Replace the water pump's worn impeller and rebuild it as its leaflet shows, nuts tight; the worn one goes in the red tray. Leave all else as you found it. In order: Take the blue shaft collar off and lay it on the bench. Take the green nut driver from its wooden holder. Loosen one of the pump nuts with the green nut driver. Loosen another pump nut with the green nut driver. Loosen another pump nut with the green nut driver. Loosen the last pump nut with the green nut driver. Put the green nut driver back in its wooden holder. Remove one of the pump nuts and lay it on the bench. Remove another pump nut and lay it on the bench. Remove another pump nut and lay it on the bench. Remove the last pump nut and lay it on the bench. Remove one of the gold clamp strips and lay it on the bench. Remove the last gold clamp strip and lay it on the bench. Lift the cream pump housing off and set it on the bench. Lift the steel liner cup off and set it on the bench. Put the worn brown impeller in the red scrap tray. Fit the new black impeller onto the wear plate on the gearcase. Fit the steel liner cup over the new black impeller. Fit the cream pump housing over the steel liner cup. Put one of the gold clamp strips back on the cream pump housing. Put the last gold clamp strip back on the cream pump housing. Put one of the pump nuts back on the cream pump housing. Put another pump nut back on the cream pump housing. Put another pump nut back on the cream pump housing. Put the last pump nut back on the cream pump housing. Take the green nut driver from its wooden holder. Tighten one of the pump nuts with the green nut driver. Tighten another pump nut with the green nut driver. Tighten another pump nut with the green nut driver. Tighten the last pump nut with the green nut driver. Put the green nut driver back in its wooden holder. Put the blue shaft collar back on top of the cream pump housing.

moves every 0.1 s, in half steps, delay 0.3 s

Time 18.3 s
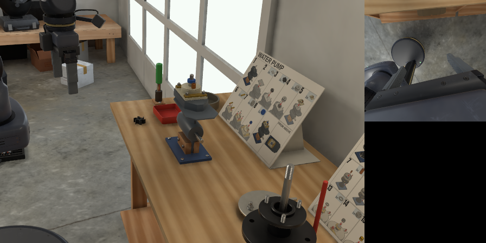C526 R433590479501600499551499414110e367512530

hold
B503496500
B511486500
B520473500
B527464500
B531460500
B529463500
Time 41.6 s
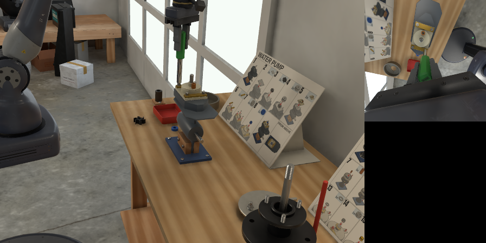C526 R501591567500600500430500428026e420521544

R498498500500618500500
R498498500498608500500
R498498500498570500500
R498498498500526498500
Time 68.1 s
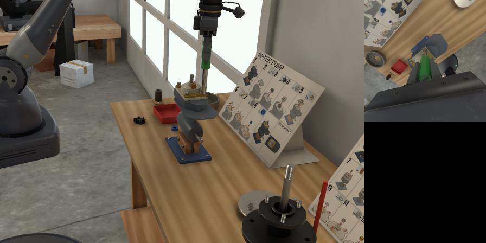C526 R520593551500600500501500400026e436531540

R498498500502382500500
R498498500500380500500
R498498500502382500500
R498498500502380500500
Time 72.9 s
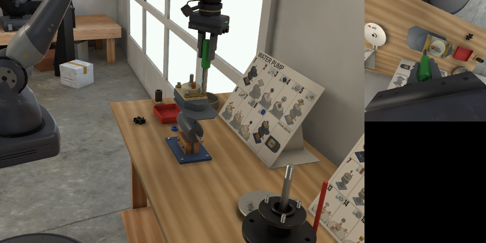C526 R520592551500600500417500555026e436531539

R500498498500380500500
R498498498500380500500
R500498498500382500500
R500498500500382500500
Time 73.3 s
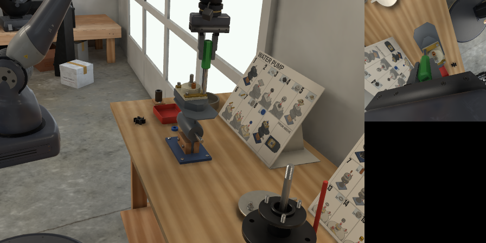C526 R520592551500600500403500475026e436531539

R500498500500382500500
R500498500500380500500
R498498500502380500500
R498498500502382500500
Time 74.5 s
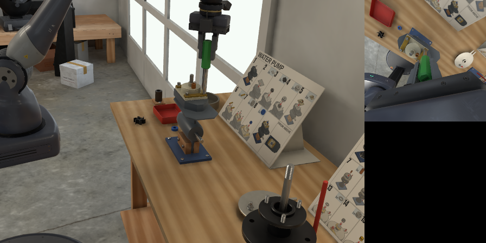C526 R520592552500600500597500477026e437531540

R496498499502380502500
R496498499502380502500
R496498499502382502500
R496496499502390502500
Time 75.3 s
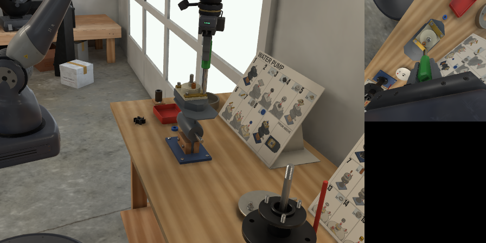C526 R520592551500600500510500600026e436531540

R498498500500612500500
R498498500500616500500
R500498500498618500500
R500498500498620500500
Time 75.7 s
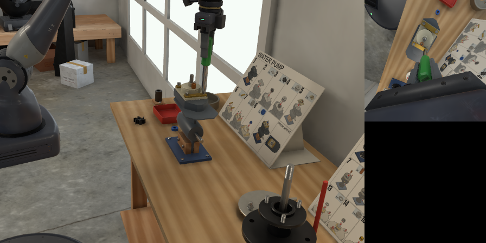C526 R520590552500600500552500586026e436531540

R500498500498616500500
R500498498500618498500
R500498498500618498500
R498496498500618500500
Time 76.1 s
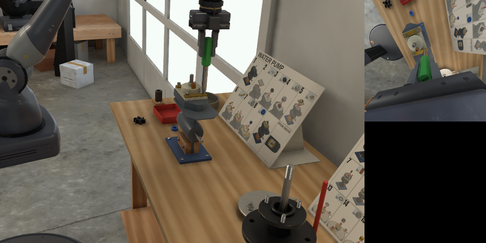C526 R520590552500600500599500515026e436531540

R498498498500618500500
R498498498498618500500
R498498498498618500500
R500498498500616500500
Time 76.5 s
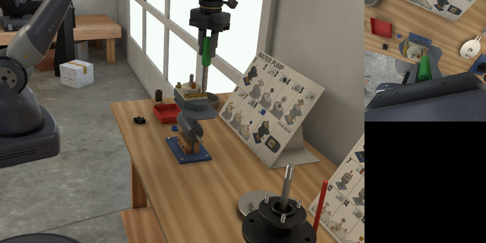C526 R521590552500600500575500434026e436531540

R499498496500616498500
R497498496498620498500
R496498499498620500500
R496498499500616500500
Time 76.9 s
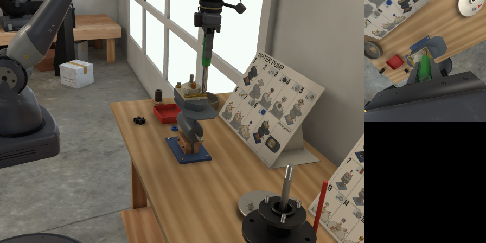C526 R521590551500600500497500400026e437531540

R498498498500616498500
R498496498500618498500
R496498499500620500500
R496498499500618500500
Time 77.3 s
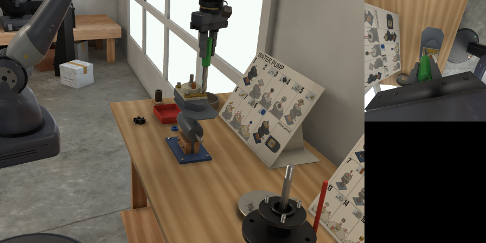C526 R520590551500600500421500439026e436531539

R496498501498618500500
R498498500498608500500
R498498500500570500500
R498498498500526500500
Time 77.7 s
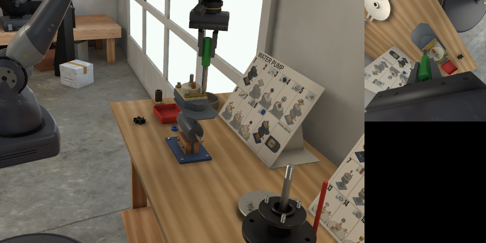C526 R520590551500600500403500522026e436531539

hold
hold
R498500500
R498502500
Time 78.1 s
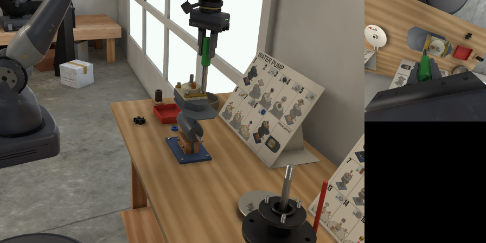C526 R520590551500600500421500561026e436531539

R498506498
R498510498500492500500
R498506498500452500500
R498500498500408500500
R498498498500386500500
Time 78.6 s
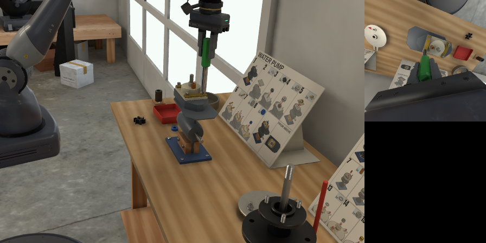C526 R520591551500600500420500560026e436531539

R500498498500382500500
R500498498500380502500
R500498498500382502500
R500498498502382500500
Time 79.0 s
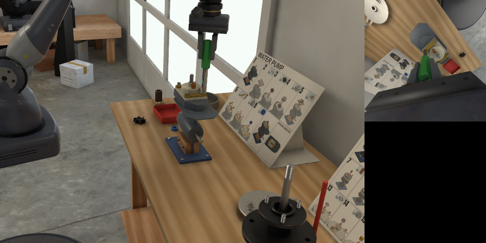C526 R520592551500600500400500508026e436531539

R500498498502382500500
R500498500500380500500
R498498500500382500500
R498498500502380500500
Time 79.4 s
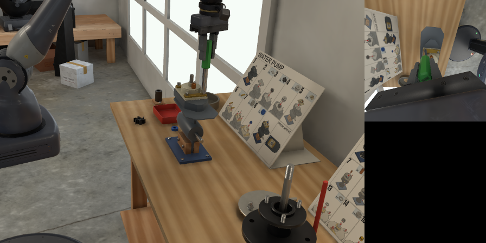C526 R520592551500600500423500436026e437531539

R498498500502382500500
R498498500502382500500
R498498502502382500500
R498498502502382500500
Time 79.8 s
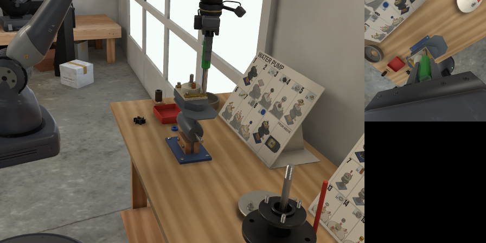C526 R521592551500600500512500401026e437531539

R496498501502382500500
R496498501502382500500
R496498501502380500500
R496498501502382500500
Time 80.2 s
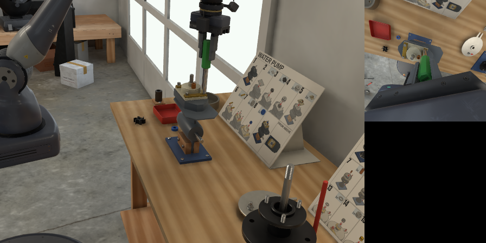C526 R521592552499600500585500447026e437532540

R496498501502380502500
R496498499502382502500
R496498499502382502500
R496498499502382502500
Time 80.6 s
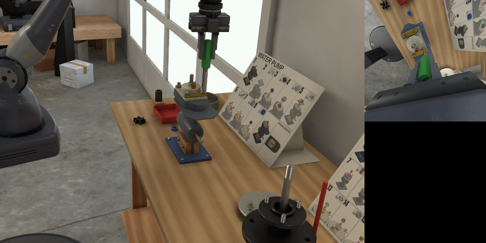C526 R520592552500600499595500532026e436531540

R496496499502390502500
R496490499502436502500
R496484499500488502500
R496486501500548500500
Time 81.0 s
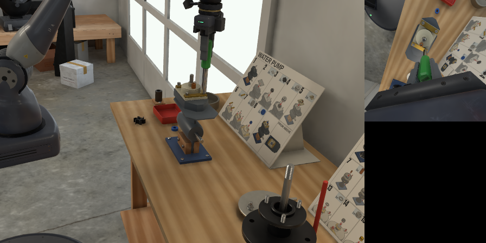C526 R520592552500600499535500594026e436531540

R498492500500592500500
R500496500500610500500
R500498500498612500500
R500498500498614500500
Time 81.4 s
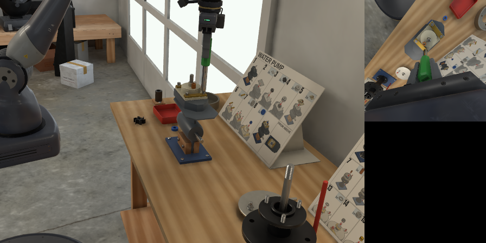C526 R520590552500600500522500597026e436531540

R500498500498616500500
R500498498500614498500
R500498498500614498500
R498498498500616500500
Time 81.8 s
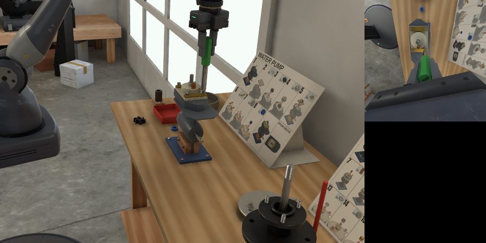C526 R520590552499600500587501549026e436531540

R498498498498608500500
R500498498498566500500
R500498500500526500500
R498498500
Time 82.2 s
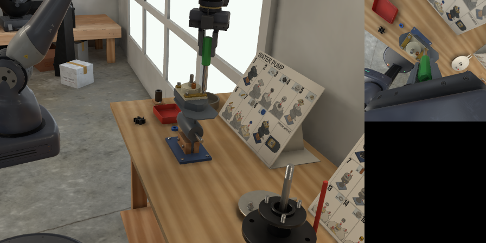C526 R520590552500600500594500465026e436531540

hold
hold
hold
R500500498
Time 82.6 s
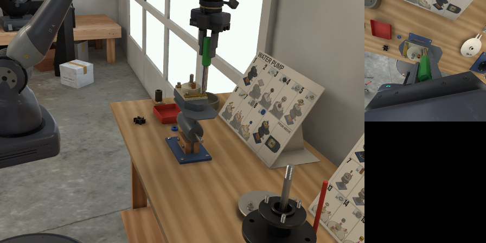C526 R521590552500600500579500439026e437531540

R500502498
R500508498
R498510498500494500500
R498506500500456498500
R496500501502416498500
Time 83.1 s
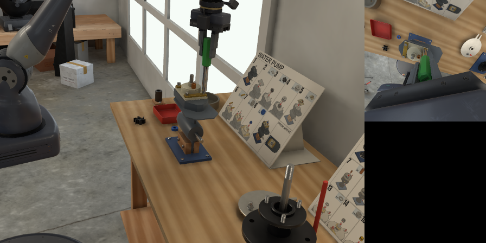C526 R521591552500600500580500439026e437532540

R496498501502398500500
R498498500502392500500
R498498500502392500500
R496496501502402500500
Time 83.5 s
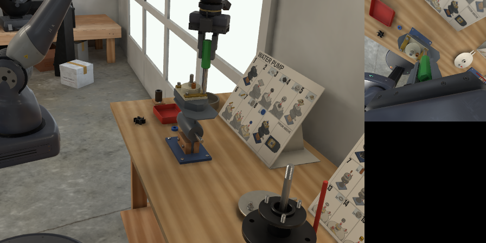C526 R520592552500600500597500477026e436531540

R498490500502442500500
R498482500502488500500
R498482500502528500500
R496486499500558500500
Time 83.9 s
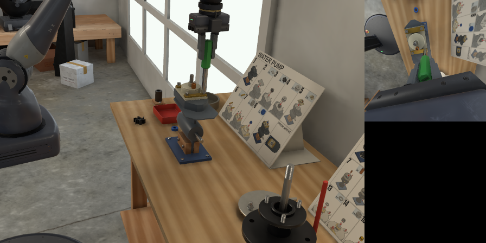C526 R520592552500600499588500548026e436531540

R495486497498584500500
R495484497498602500500
R493484497500610500500
R489486496500612500500
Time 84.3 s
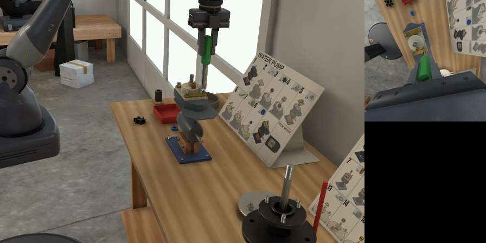C526 R520589552500600500598500522026e436531540

R485488494500612500500
R483490495498612500500
R481490493498610500500
R476494491498610500500
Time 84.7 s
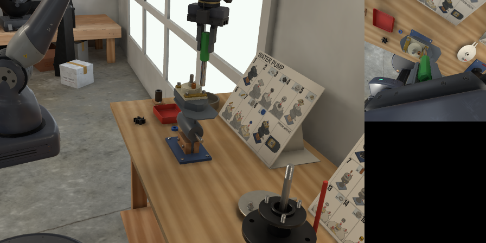C526 R519586551500600500583500444026e435530539

R474494490500612498500
R474498490500614498500
R474500490500612500500
R476502491500612500500
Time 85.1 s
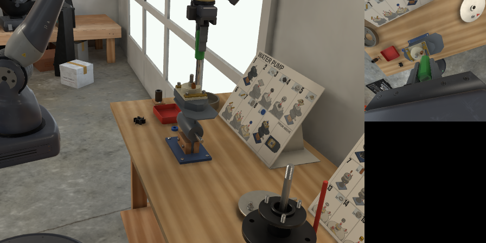C526 R515585550500600500515500401026e431527539

R481504493498612500500
R485506494498612500500
R489508496500610500500
R489510496500612500500
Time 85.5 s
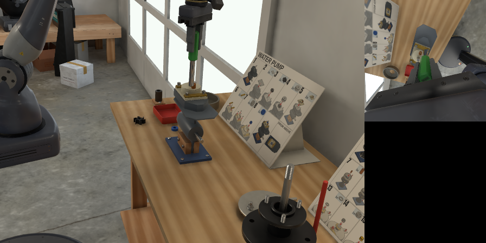C526 R510586548500600500436500423026e426524537

R491510497498612500500
R494512499498608498500
R496510501498592498500
R498506498500572500500
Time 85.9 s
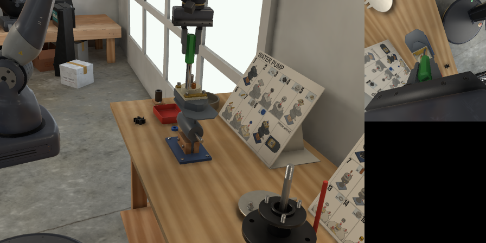C526 R508588547500600500400500496026e424522537

R500502498500542500500
R498500498
hold
R498498500
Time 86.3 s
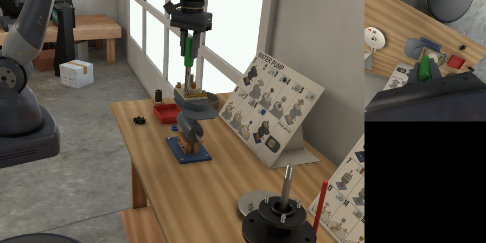C526 R507590547500600500416500555026e424522537

hold
R500502500
R500506500
R500510500
R498512500500498500500
